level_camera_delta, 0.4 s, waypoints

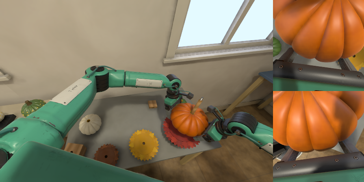R 348 581 250, -22 94 26, 76 -1 66, 100. L 233 582 379, 22 94 -25, -74 0 -68, 100. Base. Camera 792, 0 72 69, 100 0 0

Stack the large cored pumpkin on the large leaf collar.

R497561503501500501499 L504562494500502498499 B500500500
